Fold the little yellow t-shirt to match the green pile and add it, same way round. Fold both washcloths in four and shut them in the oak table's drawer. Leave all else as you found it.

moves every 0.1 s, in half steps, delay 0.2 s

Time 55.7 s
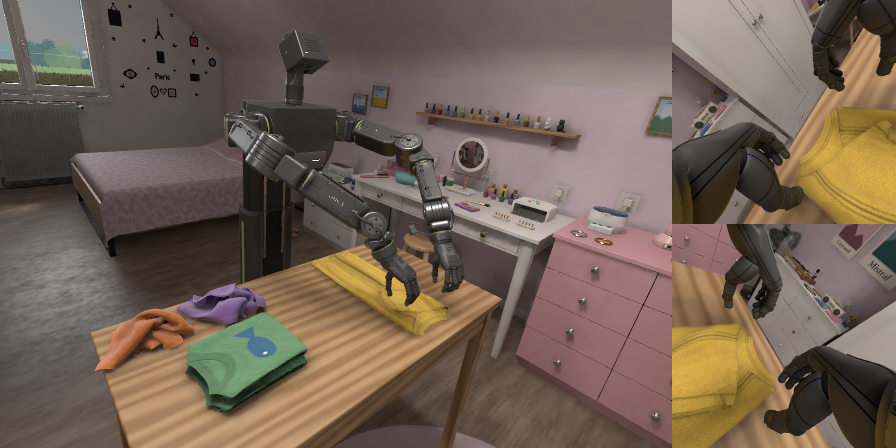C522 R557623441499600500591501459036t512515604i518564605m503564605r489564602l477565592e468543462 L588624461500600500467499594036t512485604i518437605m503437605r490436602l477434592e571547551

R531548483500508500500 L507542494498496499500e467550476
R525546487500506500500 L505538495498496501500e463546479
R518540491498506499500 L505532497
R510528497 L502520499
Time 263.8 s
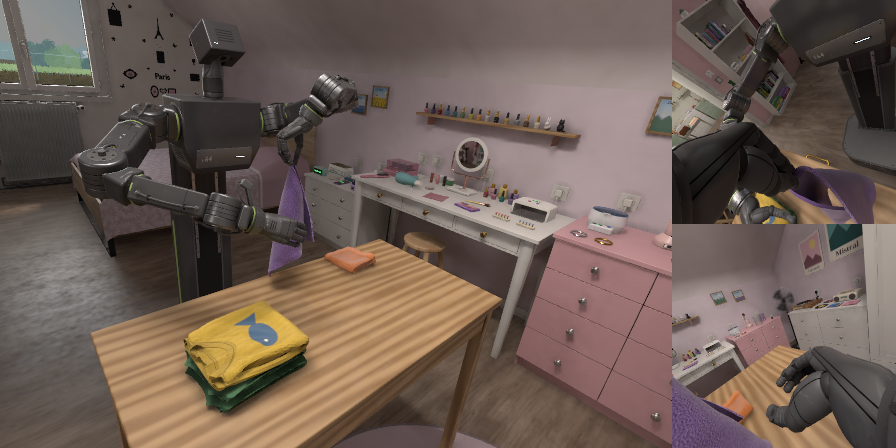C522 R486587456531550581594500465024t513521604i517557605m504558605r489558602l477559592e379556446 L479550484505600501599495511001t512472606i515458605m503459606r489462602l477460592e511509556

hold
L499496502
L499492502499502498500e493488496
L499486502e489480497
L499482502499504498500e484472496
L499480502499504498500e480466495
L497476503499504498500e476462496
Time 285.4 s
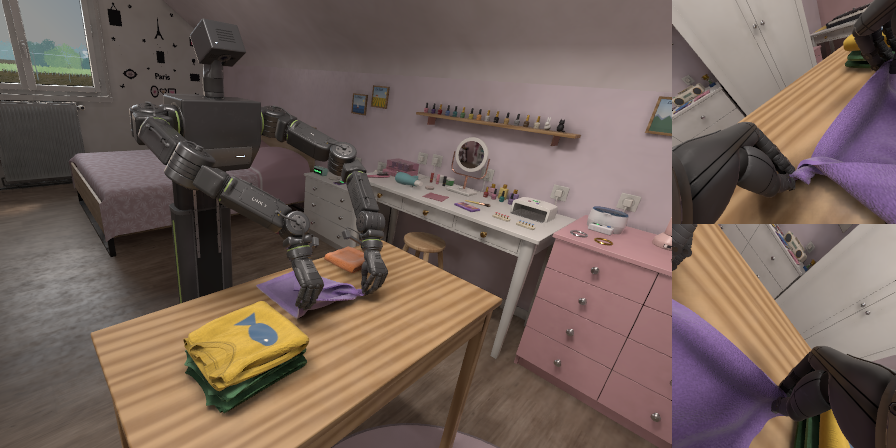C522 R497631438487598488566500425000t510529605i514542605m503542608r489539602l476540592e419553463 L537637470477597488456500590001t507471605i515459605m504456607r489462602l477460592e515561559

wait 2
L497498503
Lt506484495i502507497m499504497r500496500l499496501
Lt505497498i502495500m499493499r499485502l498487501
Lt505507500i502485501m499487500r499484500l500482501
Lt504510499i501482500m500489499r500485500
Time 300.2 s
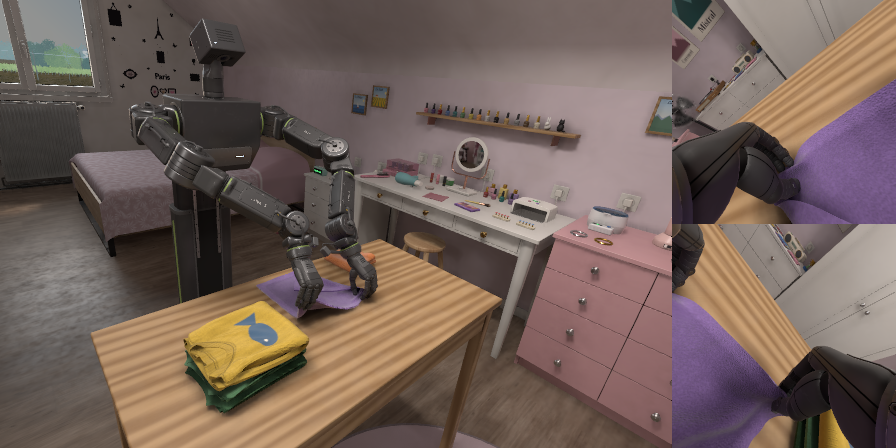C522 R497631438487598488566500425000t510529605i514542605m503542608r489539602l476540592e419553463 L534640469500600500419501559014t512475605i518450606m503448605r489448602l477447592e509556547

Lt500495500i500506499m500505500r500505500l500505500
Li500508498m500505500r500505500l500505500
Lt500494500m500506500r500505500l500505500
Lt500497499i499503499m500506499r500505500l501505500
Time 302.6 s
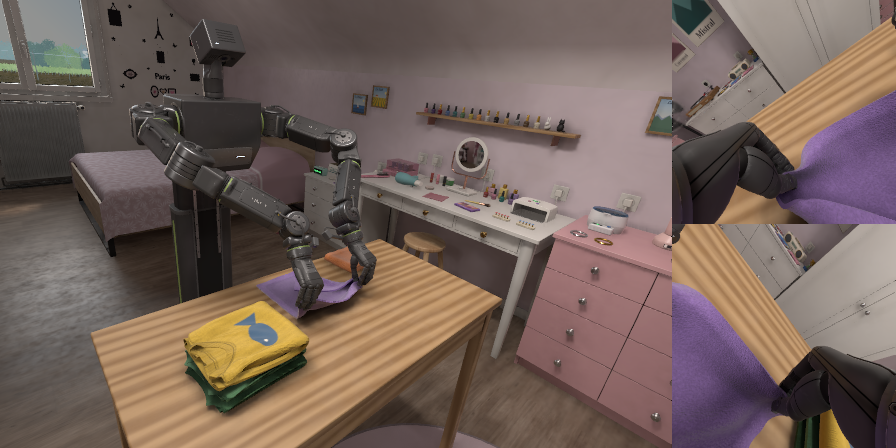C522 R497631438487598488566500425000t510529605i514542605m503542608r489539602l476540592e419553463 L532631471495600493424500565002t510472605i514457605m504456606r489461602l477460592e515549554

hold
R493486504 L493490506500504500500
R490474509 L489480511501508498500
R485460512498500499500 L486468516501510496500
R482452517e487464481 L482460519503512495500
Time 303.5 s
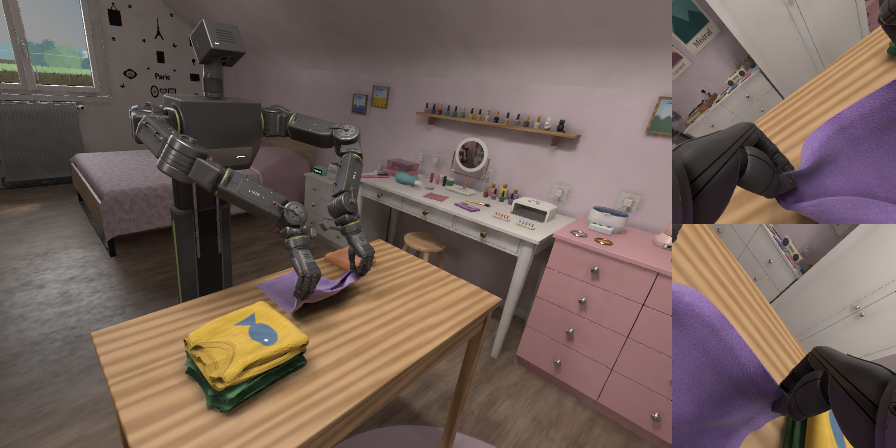C522 R495624441488598487566498425000t510529605i514542605m503542608r489539602l476540592e416547460 L530625474497600494428501570002t510472605i514457605m504456606r489461602l477460592e518544559

R469432529498500499500 L470442533504520493500
R467430532498500499500 L466440536504522493500
R464430535 L465440538504520493500e508452539
R460430538498500499500 L463438541502522491500
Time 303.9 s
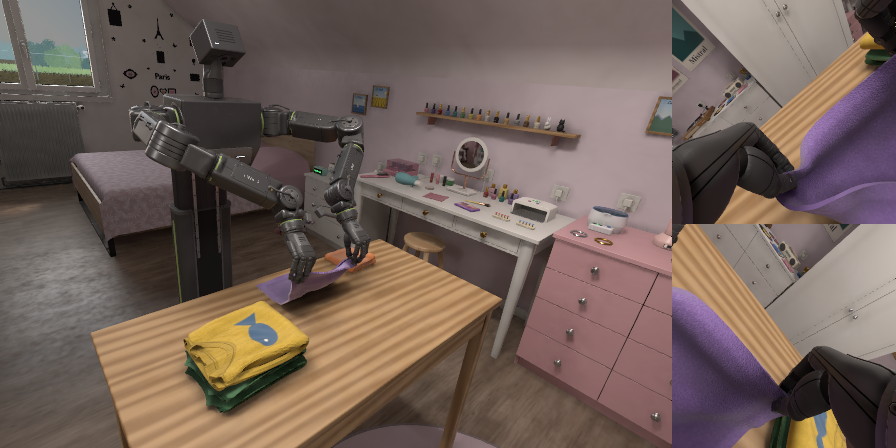C522 R491614444489598487566497425000t510529605i514542605m503542608r489539602l476540592e412539456 L526617479500600496436503577002t511471605i514457605m504456606r489461602l477460592e521538565

R457430541 L461438541502522491500
R455430541498500499500e470444489 L460436544502522491500
R454430544e477428498 L459438546504522491500
R452432546498500499500e484412509 L457438549504522491500
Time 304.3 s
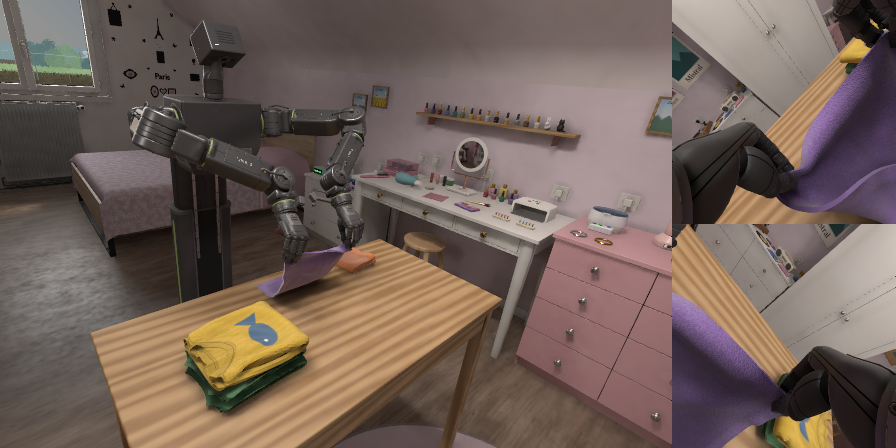C522 R486603450490598485566495425000t510529605i514542605m503542608r489539602l476540592e407532453 L521607485505600497445505584002t511471605i514457605m504456606r489461602l477460592e522530572

R451436548e483410513 L455442549504522491500
R449438549498500499500e482408519 L455444549502522491500
R449442549e483414523 L457446547502522491500e500484552
R449444549e484416527 L457450547502520493500e501496556
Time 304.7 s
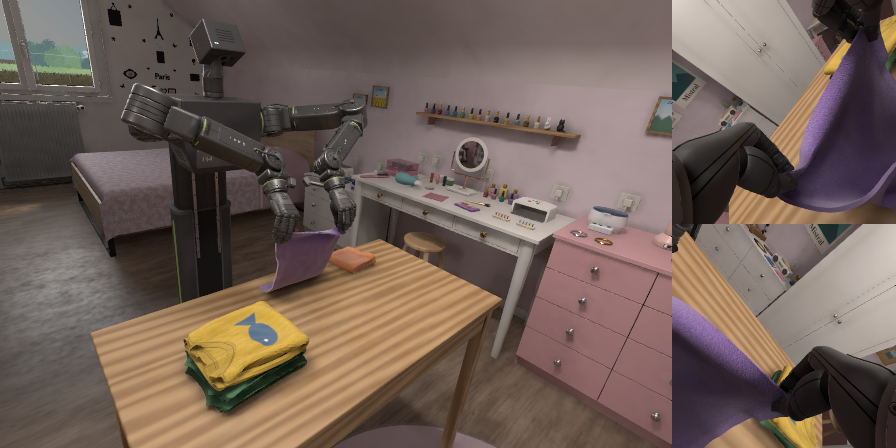C522 R479593457491598484567493426000t510529605i514542605m503542608r489539602l476540592e403520453 L515598492510599497456507590002t511471605i514457606m504456606r489461602l477460592e523524580

R450448547500502500500e483422529 L459452546502520493500
R450452547e483432527 L459456546500520494500
R452456544498502501500e483436529 L460460544500518494500
R454460544498500501500e484438533 L460462542500518494500
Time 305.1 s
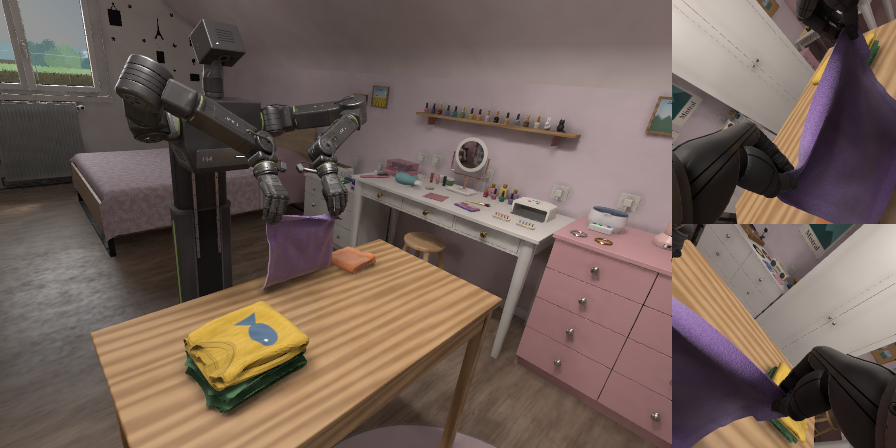C522 R471584465492598483566492426000t510529605i514542605m503542608r489539602l476540592e400506457 L509590499514599497467508594002t511471605i514457606m504456606r489461602l477460592e523522589

R457464541e486444531 L463466539501516496500
R460468538e487446535 L467470538501514496500
R466472534500500500500e489448536 L470474533501512496500
R469476529e490458532 L475480530501510496500
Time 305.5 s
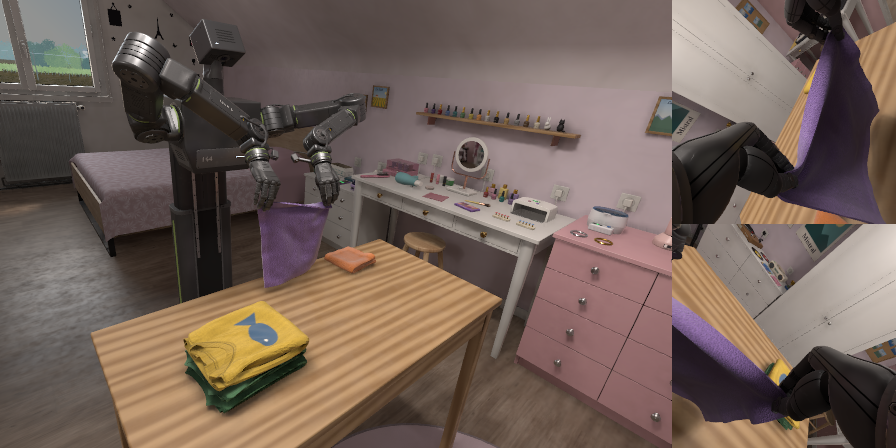C522 R465578472493598482566491426000t510529605i514542605m503542608r489539602l476540592e397496462 L503584506517598495477509597002t512471605i514456606m504456606r489461602l477460592e522520596

R479484520 L482486519
L490492511
L495496503502502499500
hold
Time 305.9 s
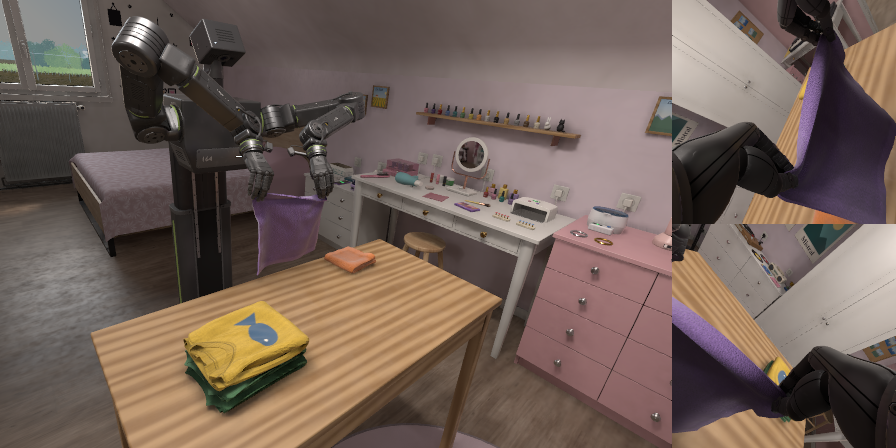C522 R460574477493598482566491426000t510529605i514542605m503542608r489539602l476540592e396489467 L499580511518598494483509598002t512471605i514456606m504456606r489461602l477460592e522519601

R498498499 L500500500
hold
hold
hold
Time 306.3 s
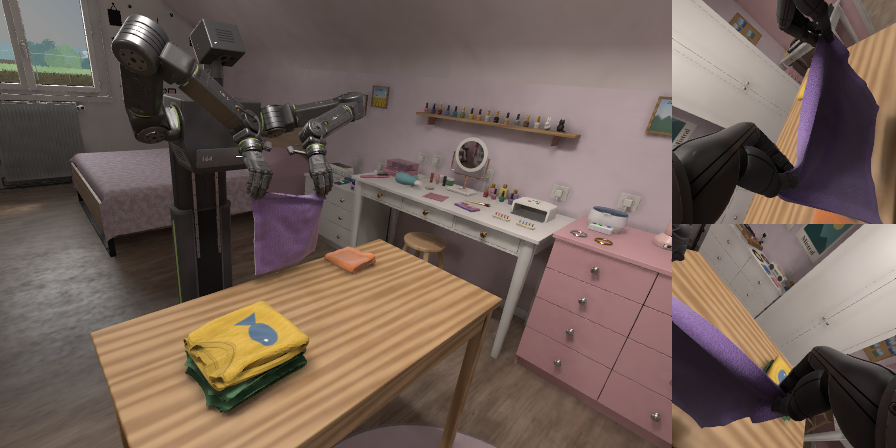C522 R460573477493598482566491426000t510529605i514542605m503542608r489539602l476540592e395488467 L498580511519598494484509598002t512471605i514456606m504456606r489461602l477460592e521519601

hold
hold
hold
R497510497 L499508498501498502500
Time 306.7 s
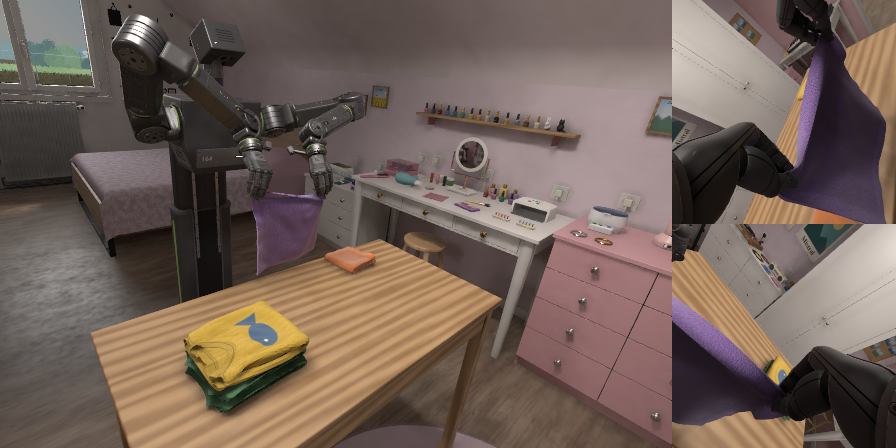C522 R459573477493598482566491426000t510529605i514542605m503542608r489539602l476540592e395488467 L498579511519598494484509598002t512471605i514456606m504456606r489461602l477460592e521519601

R496520493 L497518497499496502500
R497532488 L498528494499494504500
R498536484 L497532490498494507500
R499540482 L499536488498492507500
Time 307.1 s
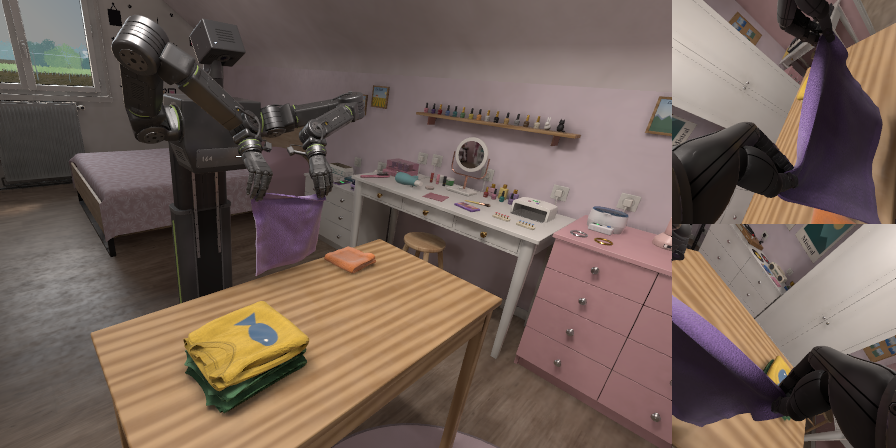C522 R459574477493598482566491426000t510529605i514542605m503542608r489539602l476540592e396489467 L498580511518598494483509598002t512471605i514456606m504456606r489461602l477460592e522519601

R503540479 L500538485498492509500
R506542476 L502538485498490509500
R513540470 L505538482500490508500
R519538464e518528489 L512536476500490508500
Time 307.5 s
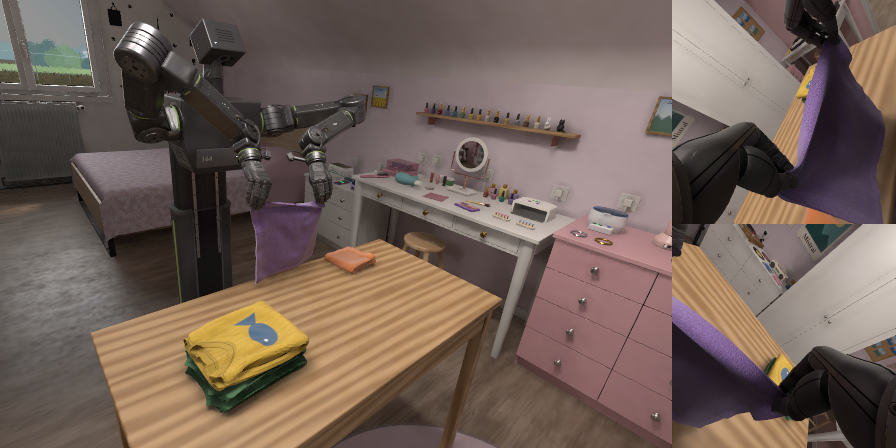C522 R460580474493598482566491426000t510529605i514542605m503542608r489539602l476540592e398493465 L498586509514599494480509597002t512471605i514456606m504456606r489461602l477460592e523522598

R526534460500500500500 L521534470500490506500
R534532456501500502500 L529532463500488506500
R539532452e515546479 L536532457500488506500
R539536452e511558470 L540534456500488508500e503510458
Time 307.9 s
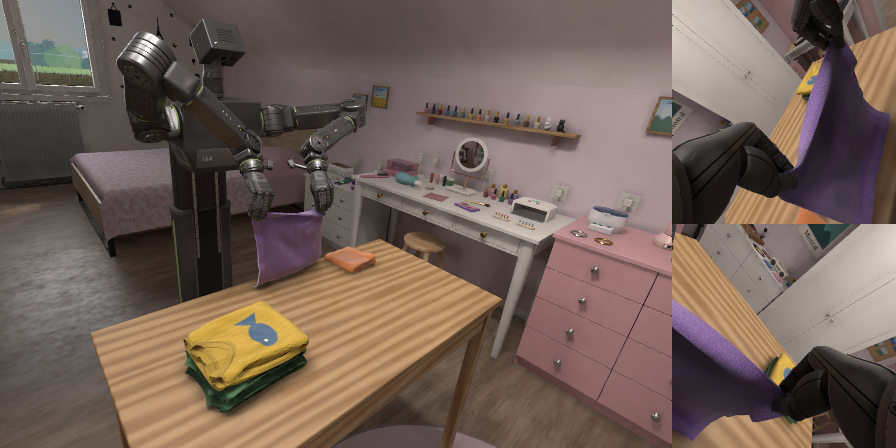C522 R462586469492598482566492425000t510529605i514542605m503542608r489539602l476540592e400497463 L499591506510599494474508596002t512471605i514456606m504456606r489461602l477460592e523525594

R539538452502500499500e511562470 L540536456500488508500e501512458
R537540455502500499500e511564472 L538538457500490506500e501514458
R536542455e510566475 L537542459499490504500e503520458
R534542458e513564478 L537544459499492504500e499522457
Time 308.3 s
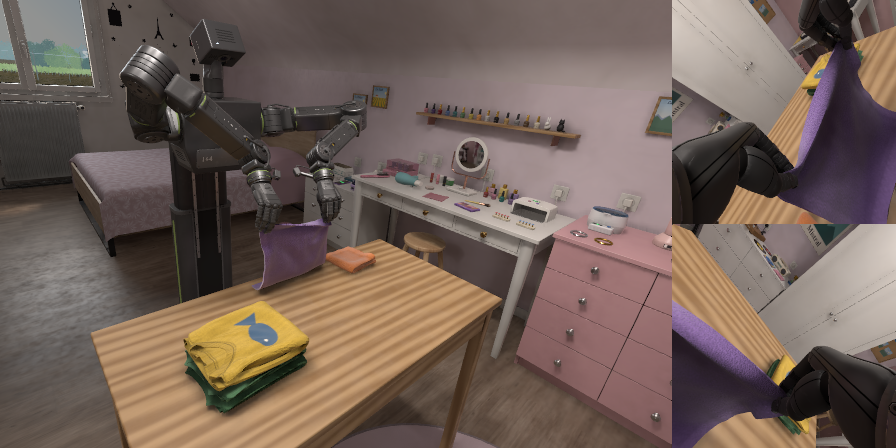C522 R469592462491598483566493425000t510529605i514542605m503542608r489539602l476540592e402504459 L505597499506600495468507595002t512471605i514456606m504456606r489461602l477460592e524527588

R532544458500500500500e511566480 L537546461499492504500e499524457
R533544460e512568482 L535546462499492502500
R531544461500500500500e513566486 L534546464501492502500
R528544466e509564487 L530544467501492502500
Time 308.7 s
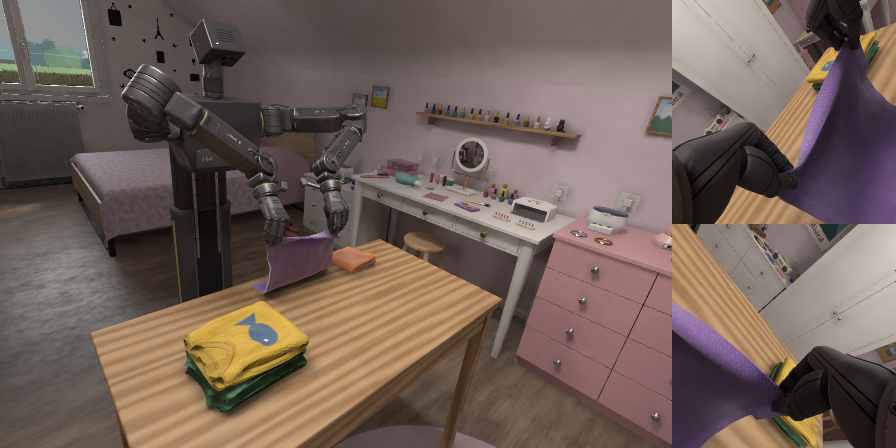C522 R474598456491598484566494425000t510529605i514542605m503542608r489539602l476540592e404514456 L511603493503600495464506593002t512471605i514456606m504456606r489461602l477460592e524530582

R526544466500500500500e510568489 L527544470501492502500
R523544471 L526544472
R521542471 L522544473498494501500
R518542474 L521542478499494498500
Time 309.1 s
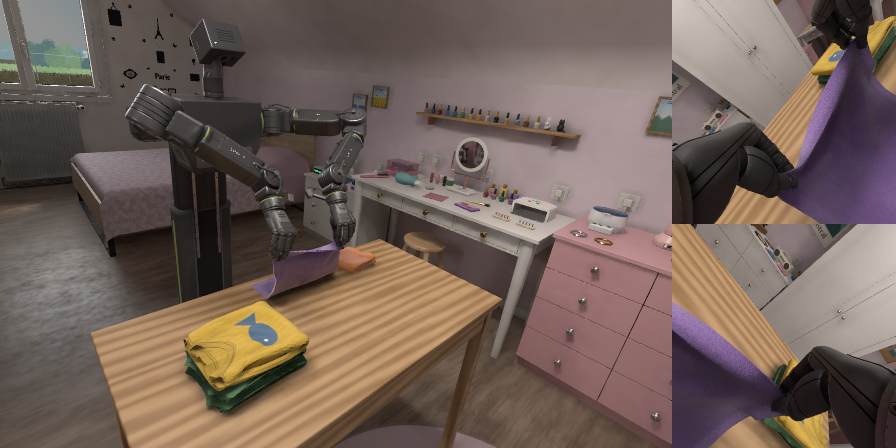C522 R479605450490598484566495425000t510529605i514542605m503542608r489539602l476540592e406523454 L516610487502600496460505592002t511471605i514456606m504456606r489461602l477460592e523533576

R517538477 L518538481499494498500
R516534481 L514534484499494498500
R512530484 L511530487
R507520488 L508520492500496500500
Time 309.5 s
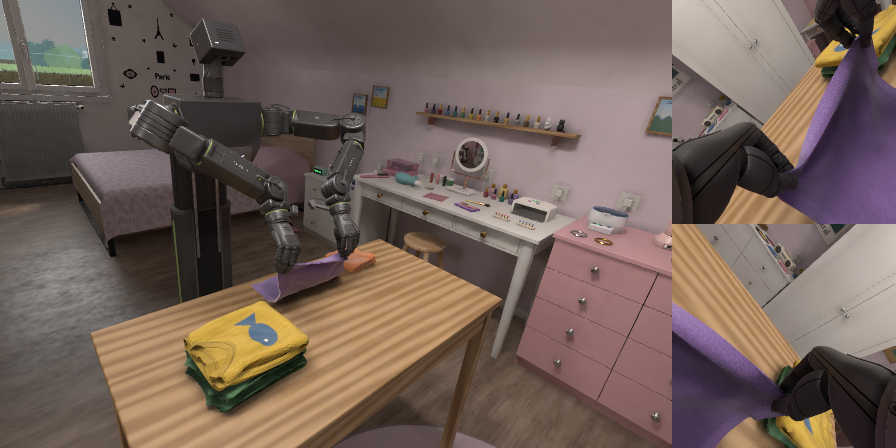C522 R483612446490598484566495425000t510529605i514542605m503542608r489539602l476540592e408530454 L519617483502600495458505590002t511471605i514456606m504456606r489461602l477460592e523537572

L505512495
hold
hold
hold
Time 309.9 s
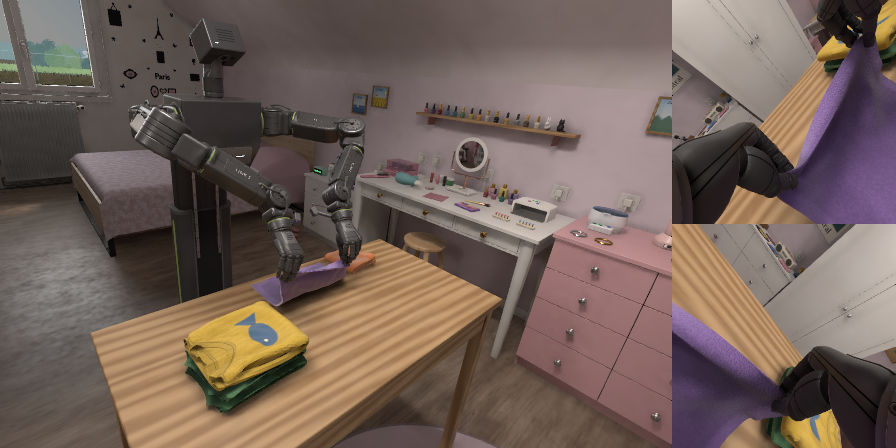C522 R485615444490598484566495425000t510529605i514542605m503542608r489539602l476540592e409534454 L521621481502600495456505590002t511471605i514456606m504456606r489461602l477460592e522540569

R491500506499500498500 L496500507498498499500
R487500514499498496500 L493500512495498497500
R480500520498498494500 L488502518493498496500
R476500525498498492500 L483502521493498496500
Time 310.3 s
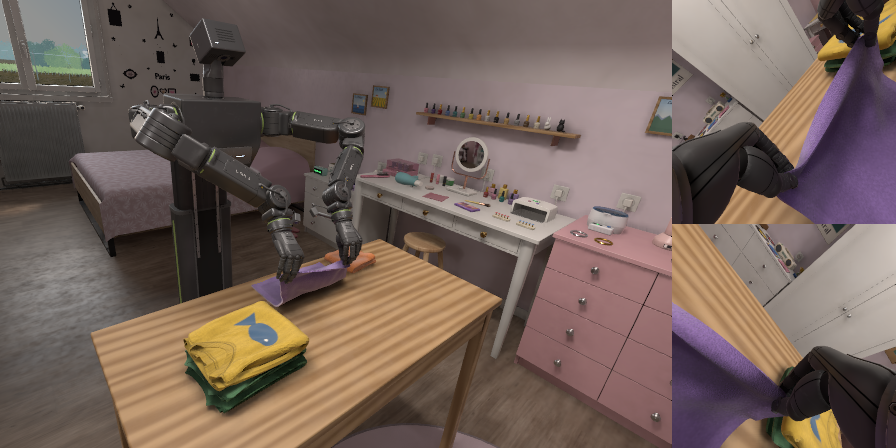C522 R484616444491598484566494425000t510529605i514542605m503542608r489539602l476540592e409534454 L521621481502600495455506589002t511471605i514456606m504456606r489461602l477460592e522541569

R470500529500498492500e485496492 L482504524490496494500
R469502531499498490500 L480504526490496494500
R468504534499498490500 L479508529488496493500
R464506537497498488500 L477506529488496493500
